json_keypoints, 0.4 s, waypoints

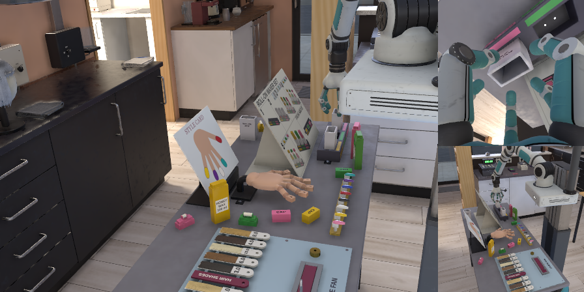R 335 -523 115, -2 -1 -100, 99 10 -2, 64, tips 0 -39 146, 50 -17 146, 24 33 147, -24 33 146, -50 -17 146. Base. Camera -51 1180 725, 43 -81 -40, -89 -45 -6
{"arm": {"points": [337.1, -522.6, 235.3, 293.1, -527.7, 116.2, 376.3, -519.2, 114.5], "thumb": [0.0, -38.8, 146.2], "index": [50.3, -16.7, 146.4], "middle": [23.5, 32.6, 146.8], "ring": [-23.7, 32.9, 146.5], "little": [-50.1, -16.6, 146.4]}, "base": [0.0, 0.0, 0.000]}

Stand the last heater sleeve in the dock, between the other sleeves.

{"arm": {"points": [389.4, -458.2, 320.5, 370.8, -503.8, 203.3, 448.0, -471.2, 208.4], "thumb": [0.0, -39.0, 145.9], "index": [50.7, -16.7, 145.9], "middle": [23.5, 32.4, 146.5], "ring": [-23.7, 33.2, 146.2], "little": [-50.4, -16.8, 146.4]}, "base": [-0.1, -0.2, 0.000]}
